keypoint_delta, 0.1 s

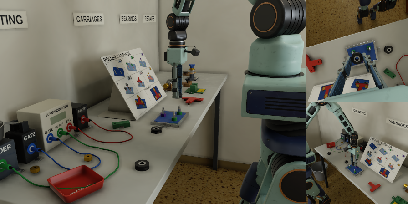R 94 287 1141, 0 100 0, -35 -1 -94, 40. Base. Camera 1206, -1 28 96, 100 3 0

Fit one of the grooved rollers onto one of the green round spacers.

R509517513497500491505500511
